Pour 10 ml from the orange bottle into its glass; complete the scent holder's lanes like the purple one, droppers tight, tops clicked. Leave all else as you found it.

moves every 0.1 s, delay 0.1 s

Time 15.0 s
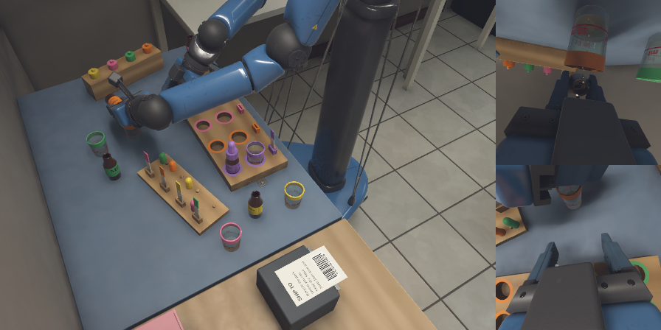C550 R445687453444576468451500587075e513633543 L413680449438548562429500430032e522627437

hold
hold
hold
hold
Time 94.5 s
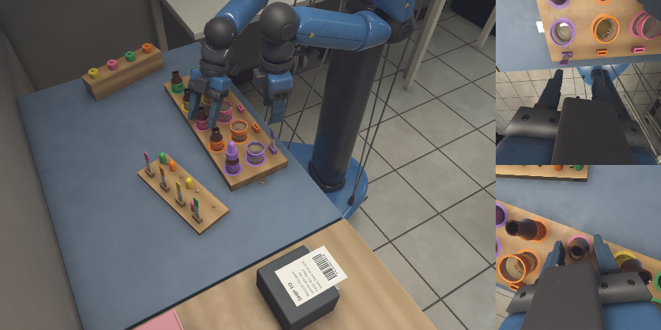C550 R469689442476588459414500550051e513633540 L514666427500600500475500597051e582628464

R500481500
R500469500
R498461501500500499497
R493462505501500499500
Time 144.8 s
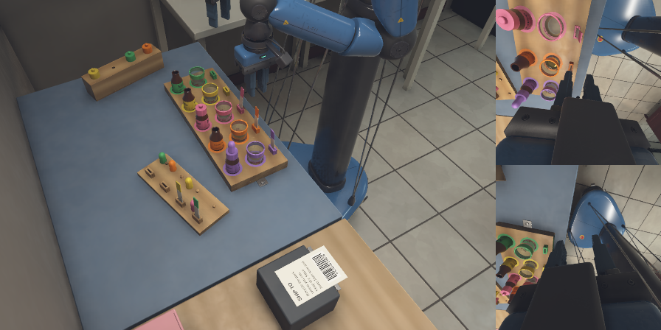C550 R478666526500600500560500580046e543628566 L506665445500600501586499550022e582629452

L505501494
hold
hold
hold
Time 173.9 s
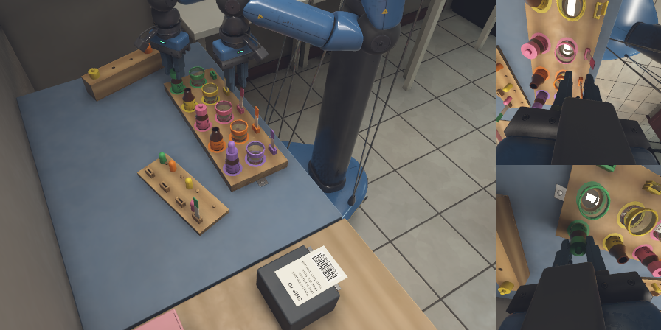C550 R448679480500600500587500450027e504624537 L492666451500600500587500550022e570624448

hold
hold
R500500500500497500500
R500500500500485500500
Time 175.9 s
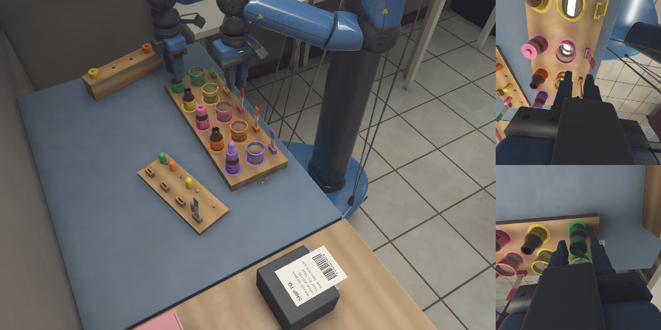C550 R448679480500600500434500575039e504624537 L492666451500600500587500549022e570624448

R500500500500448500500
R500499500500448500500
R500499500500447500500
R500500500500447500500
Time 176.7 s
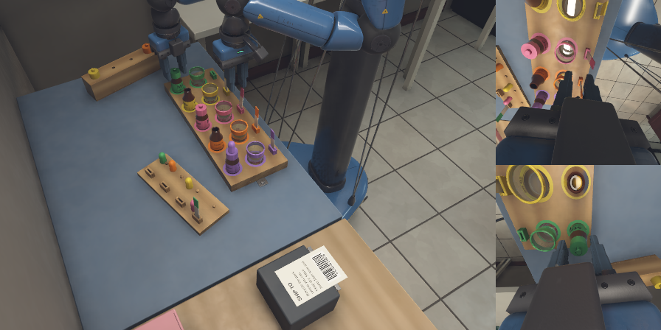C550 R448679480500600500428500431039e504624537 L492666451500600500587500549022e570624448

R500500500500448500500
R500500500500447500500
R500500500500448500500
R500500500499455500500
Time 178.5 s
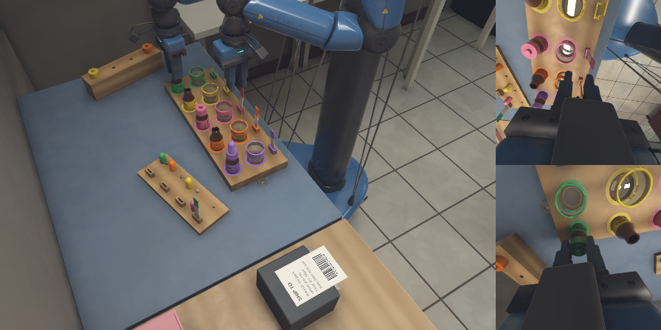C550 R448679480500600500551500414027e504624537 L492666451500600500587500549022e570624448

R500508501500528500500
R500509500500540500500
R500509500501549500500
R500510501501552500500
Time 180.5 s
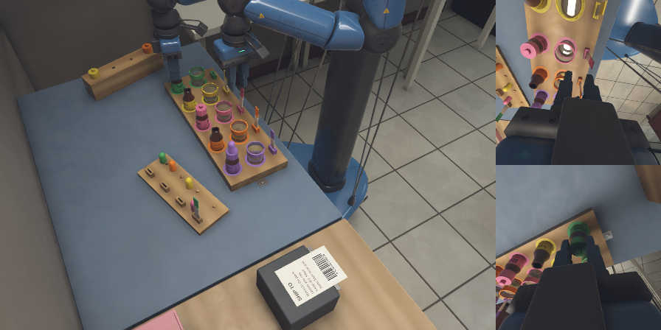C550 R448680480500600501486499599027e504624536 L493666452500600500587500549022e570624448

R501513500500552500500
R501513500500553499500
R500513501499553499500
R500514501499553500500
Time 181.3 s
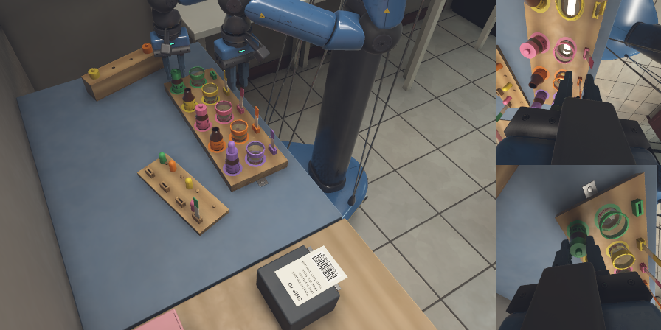C550 R449680480500600499598500519028e504624537 L493665452500600500587500550022e570624448

hold
R499511501501502500500
hold
hold
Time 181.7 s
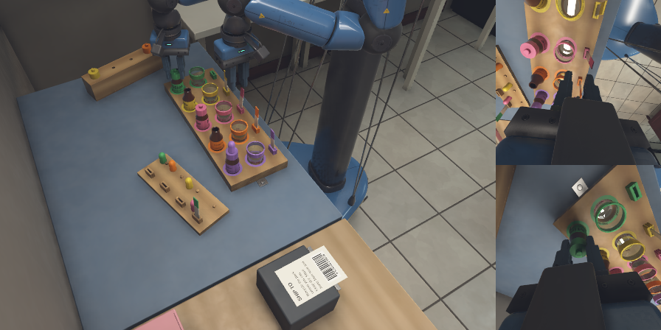C550 R449680480500600499600500501027e504624537 L493666451500600500587500549022e570624448

R499508501
R499505501
R499503501
R499500501
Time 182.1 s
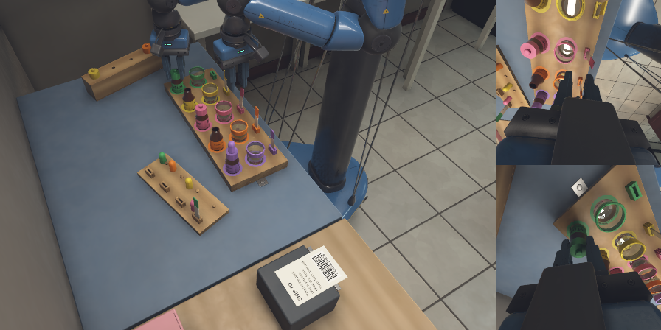C550 R449680480500600499600500500027e504624537 L493666451500600500587500550022e570624448

hold
hold
hold
hold
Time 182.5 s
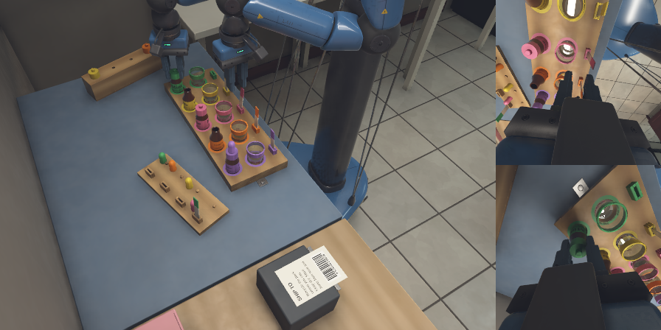C550 R448680480500600499600500500027e504624537 L492666451500600500587500549022e570624448

hold
hold
R500500500500500500519
hold
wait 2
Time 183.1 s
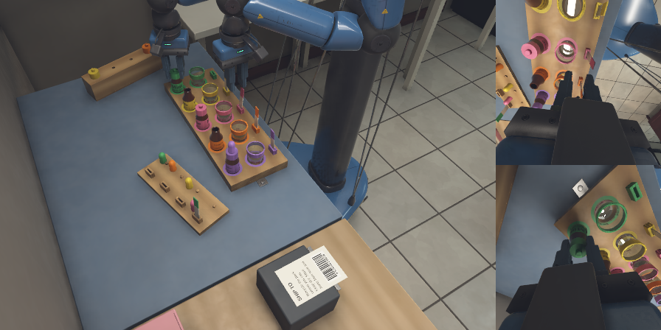C550 R448680480500600499600500500027e504624537 L492666451500600500587500549022e570624448

hold
hold
hold
hold
R500492500 L498500493500499500506
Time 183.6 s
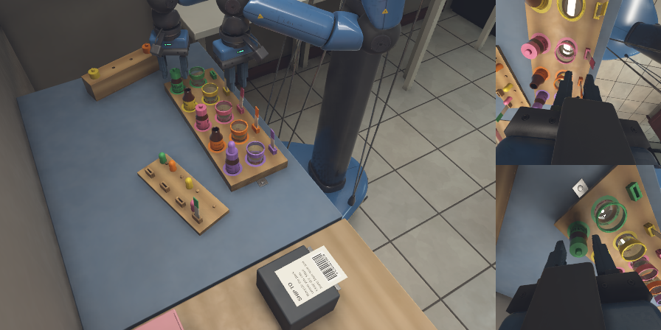C550 R448680480500600499600500500046e504624537 L492666451500600500587500549022e570624448

R500484500 L496499483
R499474502500499500500 L492498471500498500500
R497468505500497500500 L489497461500496500500
R491474513500494500500 L488497455500495500500
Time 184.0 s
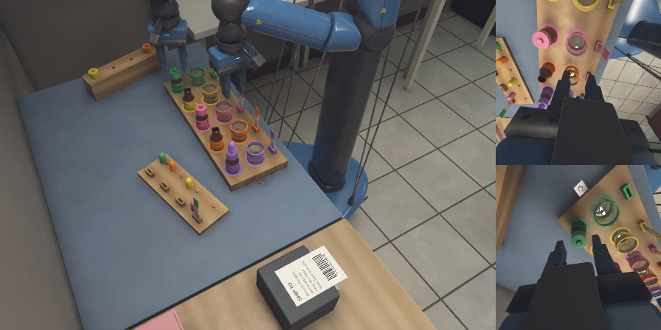C550 R448672481500600499600500501046e504624537 L490665442500600500585500552028e568625450

R485484522500490500500 L487497452499495500500
R480492530501486500500 L487497451499495500500
R476498535501484500500 L487497451499496500500
R476501537500483500500 L487498451499496500500
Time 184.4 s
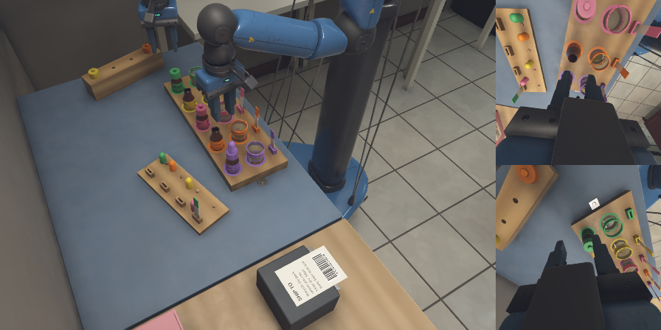C550 R441665491500600499598500519046e503624539 L484664421500600501581500558028e558626450

R476501536500483500500 L487499451499495500500
R476500536501483500500 L487502451499495500500
R476500536501483500500 L487506450499495500500
R477500535501484500500 L487509451500495500500
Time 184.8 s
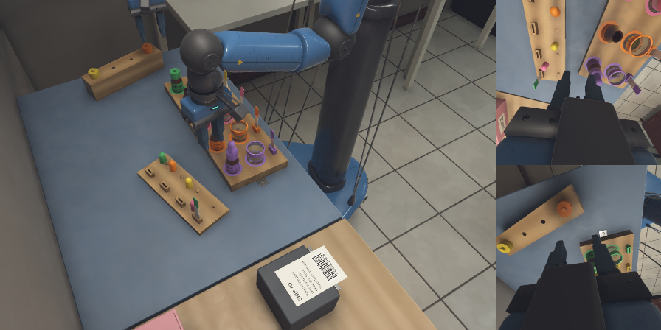C550 R430666507501600499590500543046e500624541 L479664399500600500577500564028e545625443

R478500532500485501500 L487511453500495500500
R484500524500489501500 L488512456499496500500
R490500515501493500500 L489511460499497500500
R495499507501496500500 L492507470499497500500
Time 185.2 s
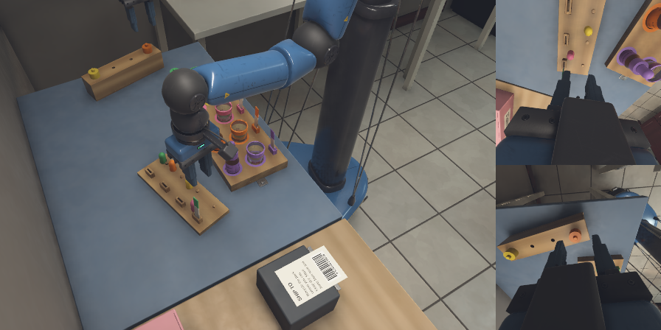C550 R422666520500600499580500560046e497623543 L474669379500600501573499569028e535622432

L495504481
L497502491
L499500498
hold
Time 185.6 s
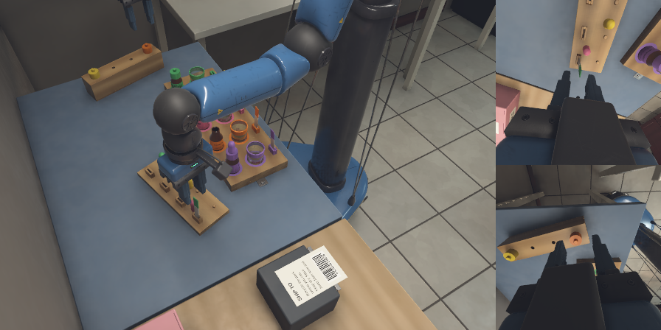C550 R421665520500600500579500562046e495623543 L472671371500600500571500570028e530619426

hold
hold
R500500500
L500504500500499500500
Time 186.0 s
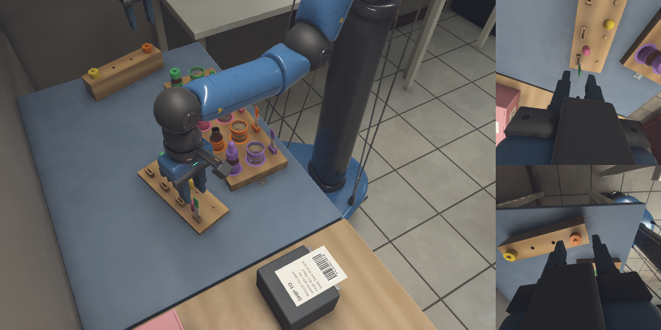C550 R421666521500600500579500562046e496623543 L472671372500600500571500570028e530619426

L500511500
L500517500
L500521500
L500520500
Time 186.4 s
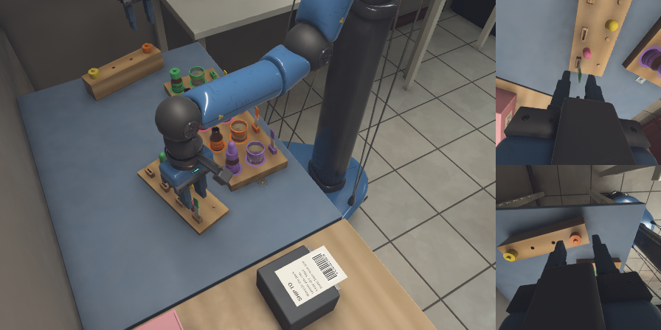C550 R421666521500600500579500562046e496623543 L472677372500600500571500571028e530619426

L500515500
L500509500
hold
hold
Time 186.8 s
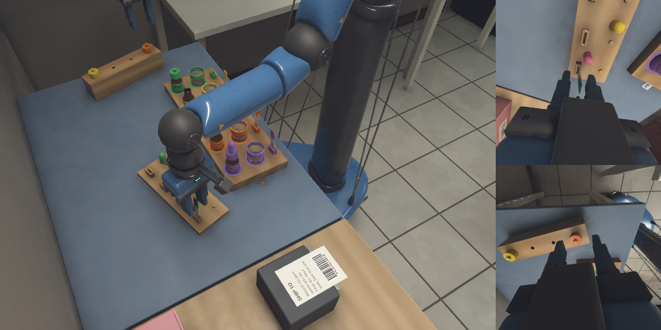C550 R421666521500600500579500562046e496623543 L472683372500600500571500571028e530619426

L500499500500500501472
hold
L500500500500500500500
hold
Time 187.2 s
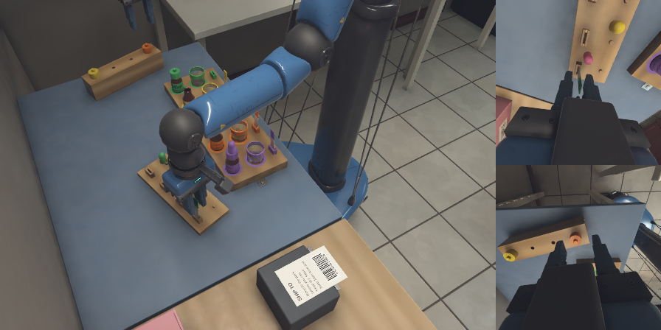C550 R421666521500600500579500562046e496623543 L472683372500600500571500571014e530619426

hold
hold
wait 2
L501491500
L501482500
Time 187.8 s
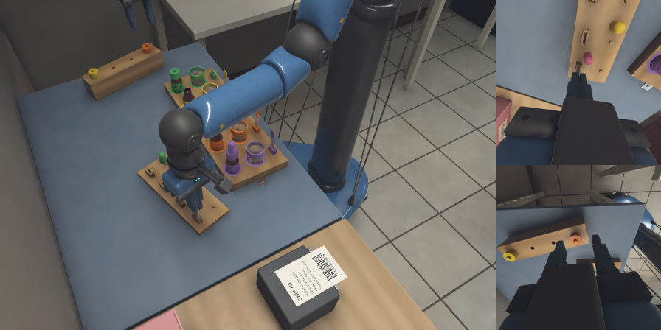C550 R421666521500600500579500562046e496623543 L472683372500600500571500571001e530619426

L501472503
L501465508
L503468519500501500500
L505477532500502500500
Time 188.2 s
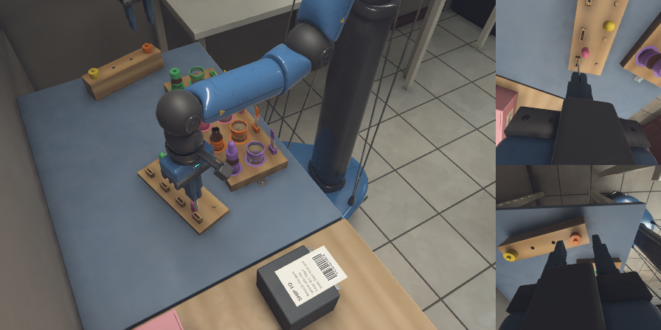C550 R421666521500600500579500562046e496623543 L472671373500600500571500571001e531620427

L507485543500503499500
L507490549501504499500
L507492551501503500500
L506493551500503500500
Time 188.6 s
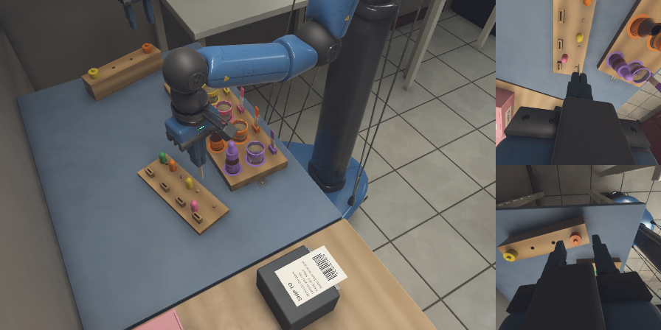C550 R421666521500600500579500562046e495623543 L474663390500600500574500568001e537623436

L505494551500503500500
L504495551501503500500
L504497552501503500500
L503499552501504500500
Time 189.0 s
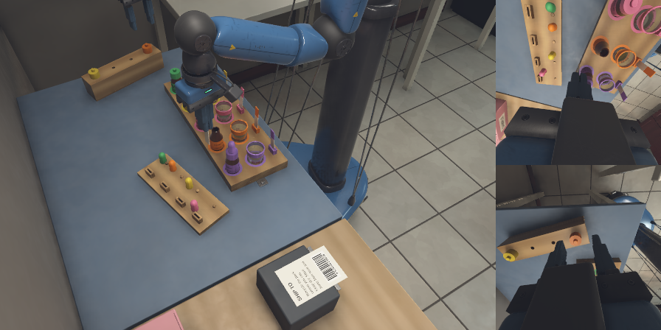C550 R421666521500600500579500562046e495623543 L476660413500600499577501564001e546625445

L502500552501504500500
L501501552501503500500
L501501552501503500500
L499501552501503500500
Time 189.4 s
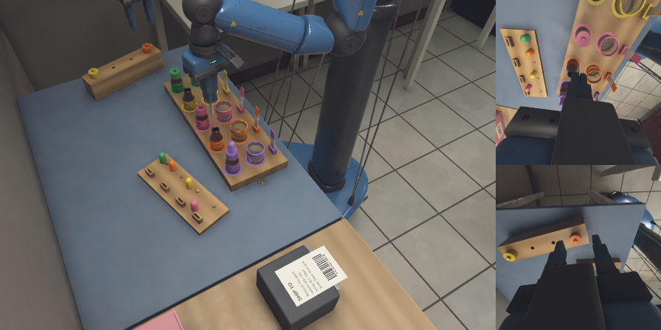C550 R421666521500600500579500562046e495623543 L477660436500600499580501560001e553626449

L498503552501503500500
L498506552501503500500
L497508552501503500500
L496510551501503500500
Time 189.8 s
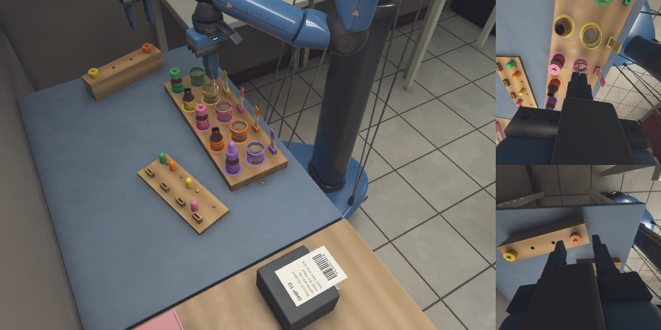C550 R421666521500600500579500562046e496623543 L477661458500600500583501556001e553626449

L495513551501503500500
L495515550500503500500
L494517546500503500500
L494518540501503500500
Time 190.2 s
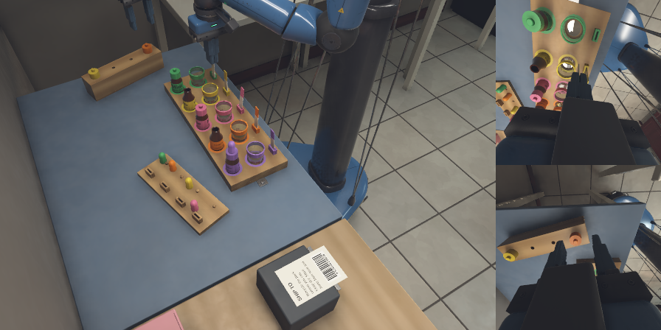C550 R421666521500600500579500562046e496623543 L475666480500600499585501552001e548625452

L496515529
L497510519501501500500
L499505509
hold
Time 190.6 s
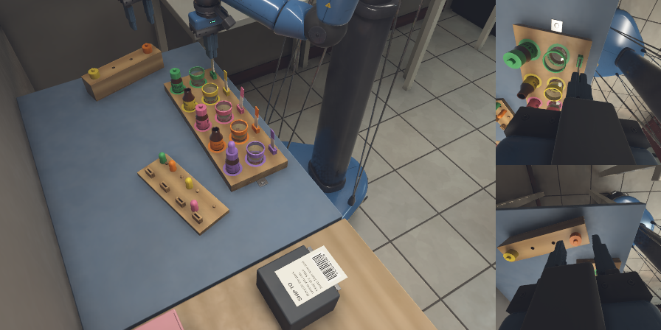C550 R421666521500600500579500562046e496623543 L473673494500600499587500550001e543625455

hold
L500501500
L500502500
L500504500
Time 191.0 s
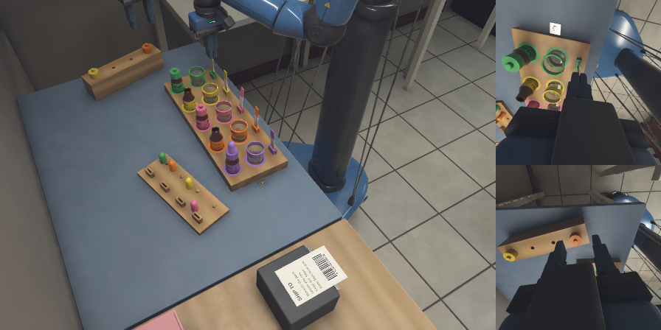C550 R421666521500600500579500562046e496623543 L473673494500600500587500550001e542625456

L500505500
L500505500
L500504500
L500504500
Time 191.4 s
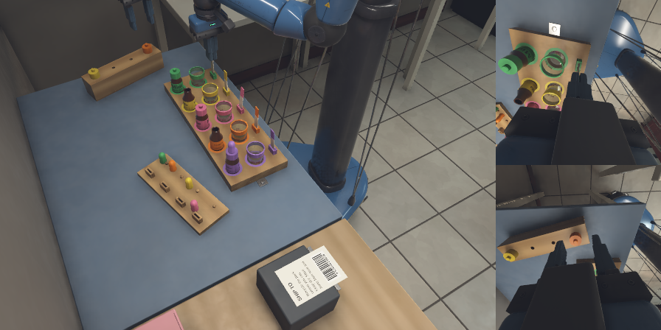C550 R421666521500600500579500562046e496623543 L473675494500600500587500550001e543625455

L501505500
L501505500
L500505500
L500504500
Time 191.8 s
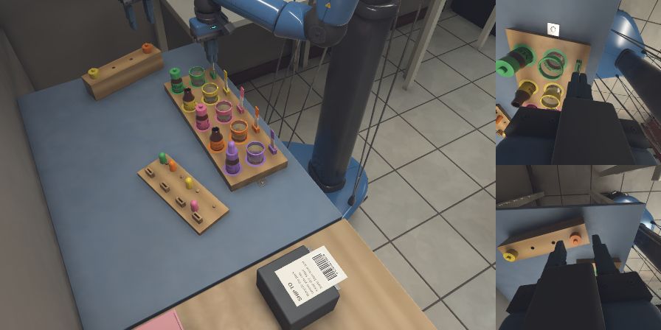C550 R421666521500600500579500562046e496623543 L473677494500600500587500550001e543625455

L500504500
L500504500
hold
hold
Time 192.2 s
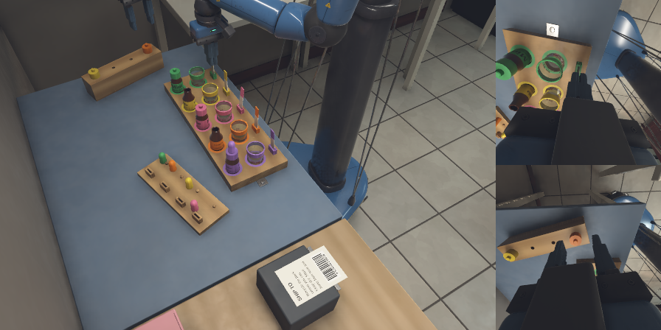C550 R421666521500600500579500562046e496623543 L473679494500600500587500550001e543625455

L500500500
hold
hold
hold
L500500500500500500521
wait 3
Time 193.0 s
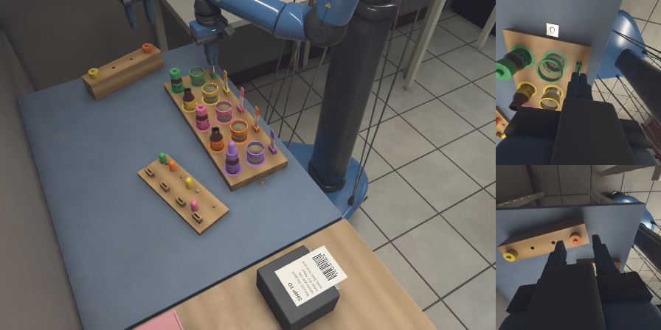C550 R421666521500600500579500562046e496623543 L473679494500600500587500550002e543625455

hold
hold
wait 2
L500492500
L500484500
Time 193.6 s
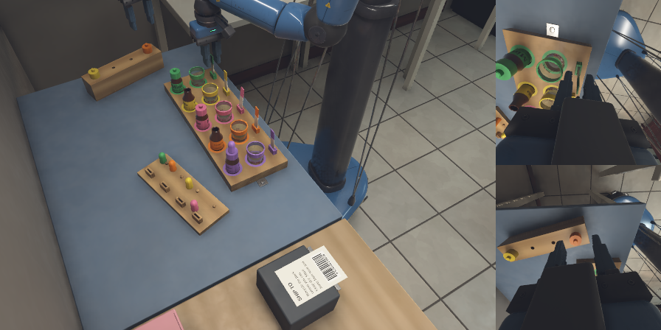C550 R421666521500600500579500562046e496623543 L473679494500600500587500550022e543625455

L499474498
L498468494500500500513
L495474485500499500500
L492485474500497500500
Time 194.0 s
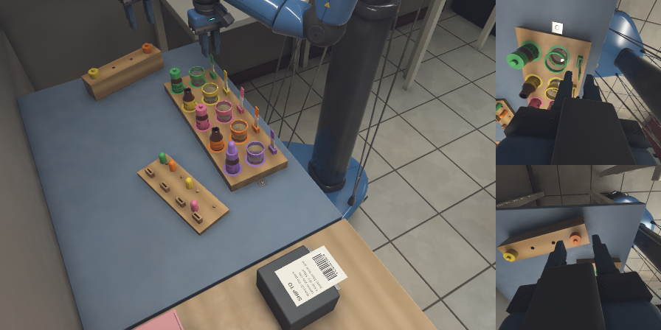C550 R421666521500600500579500562046e496623543 L473669493500600500587500550022e542625456

L488496463500496500500
L485502456500496500500
L484505453500496500500
L484506453499496500500
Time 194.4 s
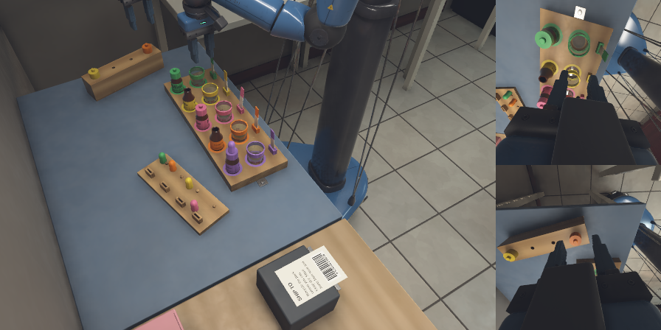C550 R421666521500600500579500562046e496623543 L468666478500600501584500554035e542625453

L484506453499495500500
L484506453499495500500
L484507453499496500500
L484508453500496500500
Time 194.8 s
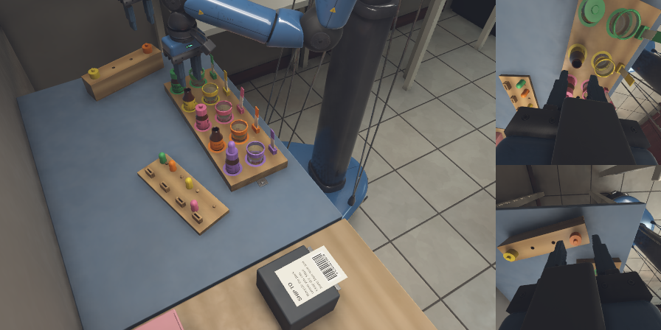C550 R421666521500600500579500562046e496623543 L461668457500600501580500560035e539624450

L484510453500495500500
L485513454499495500500
L485516456499496501500
L485519457499496501500
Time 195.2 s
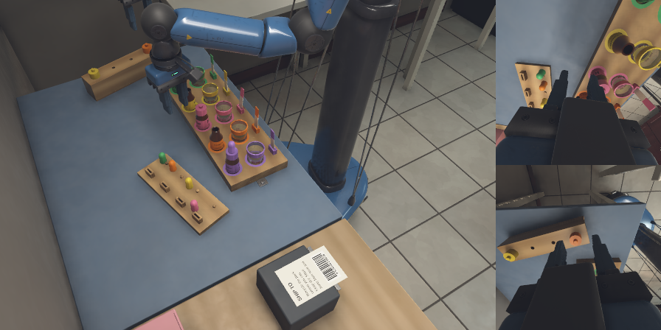C550 R421666521500600500579500562046e496623543 L454673436501600501576499565035e533623446

L486519460499496500500
L488517465499497500500
L491513474
L494509484500498501500
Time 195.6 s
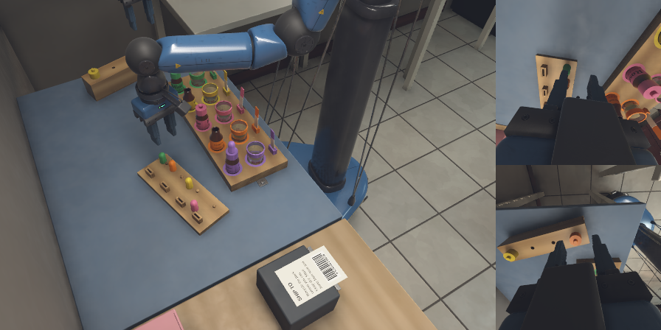C550 R421666521500600500579500562046e496623543 L448681419500600500572499569035e525620440

L498504493
L499500498
hold
hold
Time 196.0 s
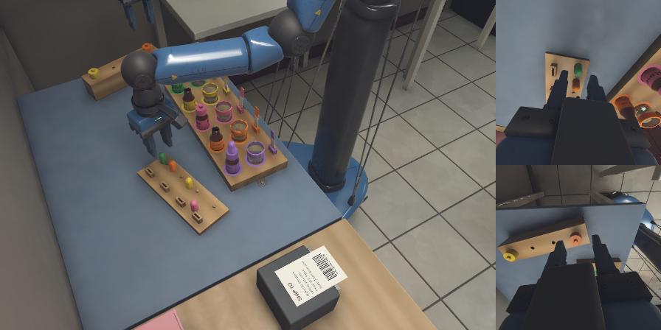C550 R421666521500600500579500562046e496623543 L446684414500600501571500571035e523619438

L500507501
L500514500499501499500
L500517500
L500518500500500500500
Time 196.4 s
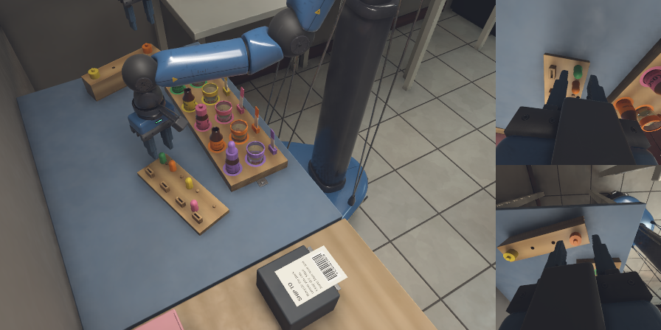C550 R421666521500600500579500562046e496623543 L446687414500600500571500570035e522619438

L501516500
L501511500
L500506501
hold
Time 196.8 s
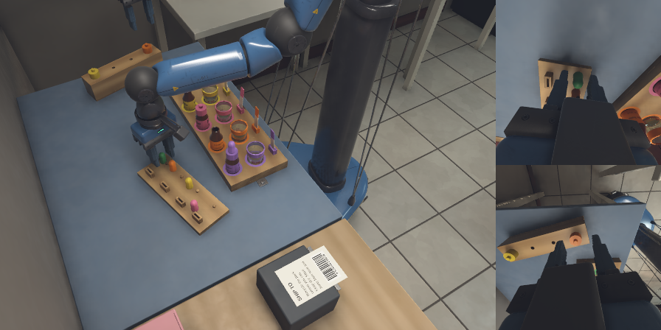C550 R421666521500600500579500562046e496623543 L447693414500600500571500570035e521619438

hold
L500499500500500500465
hold
hold
hold
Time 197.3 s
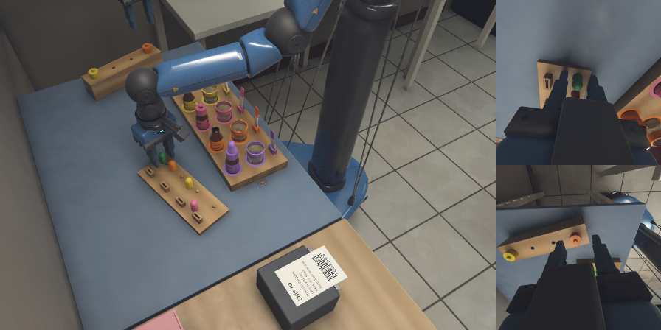C550 R421666521500600500579500562046e496623543 L446694414500600500571500570035e521619438

hold
hold
hold
hold
L500492500
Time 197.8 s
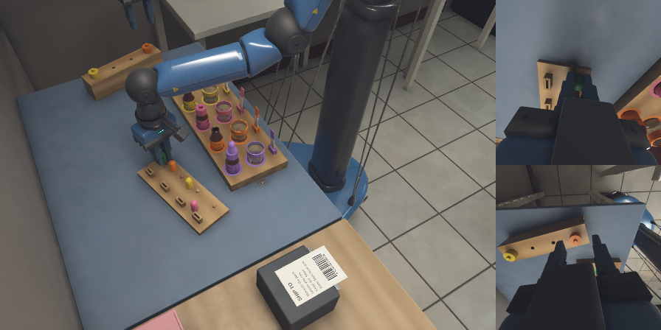C550 R421666521500600500579500562046e496623543 L446694414500600500571500570016e521619438

L500484501
L501474504
L501468509
L501471521
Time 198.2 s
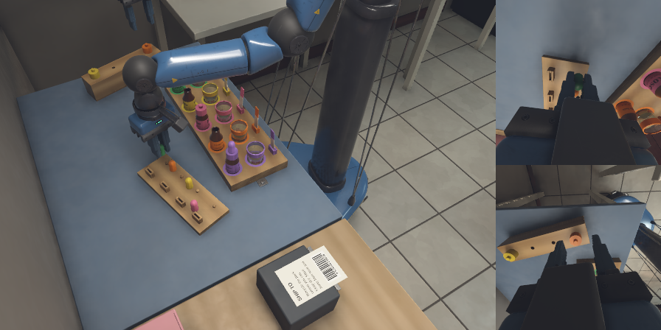C550 R421666521500600500579500562046e496623543 L446685416500600500571500570016e522619439

L501478533
L502485542
L502489547
L502491549
